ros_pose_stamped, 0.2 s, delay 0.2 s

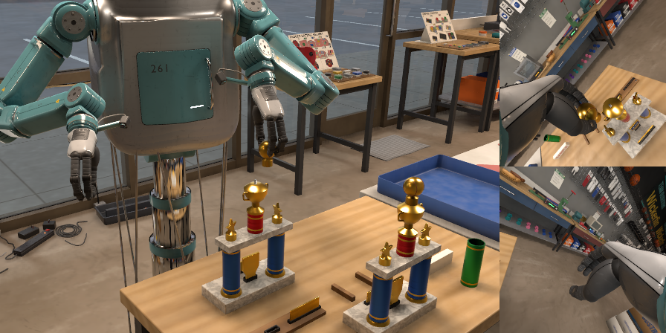R 423 -280 321, 34 -3 -94, 88 -34 33, 34, tips 15 22 124, 21 71 125, 4 72 125. L 430 120 372, 0 0 -100, -100 -6 0, 35, tips 15 -21 124, 21 -71 125, 3 -70 125. Base. Camera 1491 -384 781, -85 37 -36, 39 92 1
right_pose: {position: {x: 0.4229, y: -0.2798, z: 0.3213}, orientation: {x: 0.807, y: 0.564, z: 0.132, w: 0.111}}
right_gripper: {position: 0.0339}
right_thumb: {thumb_x: 0.0145, thumb_y: 0.0224, thumb_z: 0.1241}
right_index: {index_x: 0.0209, index_y: 0.0707, index_z: 0.1250}
right_middle: {middle_x: 0.0038, middle_y: 0.0717, middle_z: 0.1250}
left_pose: {position: {x: 0.4296, y: 0.1201, z: 0.3716}, orientation: {x: 0.729, y: -0.685, z: -0.002, w: 0.001}}
left_gripper: {position: 0.0346}
left_thumb: {thumb_x: 0.0152, thumb_y: -0.0207, thumb_z: 0.1241}
left_index: {index_x: 0.0210, index_y: -0.0705, index_z: 0.1250}
left_middle: {middle_x: 0.0035, middle_y: -0.0701, middle_z: 0.1250}
base: {forward: 0.0000, left: 0.0000, turn_left: 0.000}

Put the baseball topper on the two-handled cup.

right_pose: {position: {x: 0.4228, y: -0.2799, z: 0.3213}, orientation: {x: 0.807, y: 0.564, z: 0.132, w: 0.111}}
right_gripper: {position: 0.0340}
right_thumb: {thumb_x: 0.0144, thumb_y: 0.0219, thumb_z: 0.1241}
right_index: {index_x: 0.0208, index_y: 0.0708, index_z: 0.1250}
right_middle: {middle_x: 0.0037, middle_y: 0.0721, middle_z: 0.1251}
left_pose: {position: {x: 0.4485, y: 0.0840, z: 0.3673}, orientation: {x: 0.710, y: -0.704, z: -0.003, w: 0.001}}
left_gripper: {position: 0.0200}
left_thumb: {thumb_x: 0.0162, thumb_y: -0.0372, thumb_z: 0.1204}
left_index: {index_x: 0.0204, index_y: -0.0591, index_z: 0.1224}
left_middle: {middle_x: 0.0039, middle_y: -0.0639, middle_z: 0.1231}
